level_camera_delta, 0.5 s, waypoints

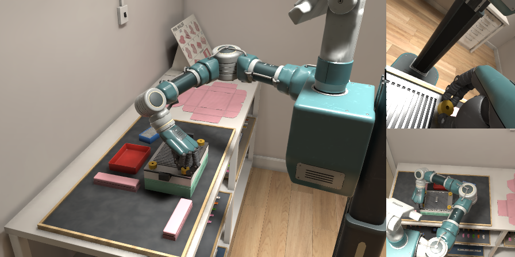R -13 630 915, 0 100 0, 89 0 -46, 18, tips 16 29 124, 24 63 125, 6 62 125, -10 43 56, -22 42 51. Base. Camera 743, 1 48 88, 100 -2 0

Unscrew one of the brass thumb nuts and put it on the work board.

R502499500501470499499t500499500i500501500m500501500r500500500l500500500 B500500500
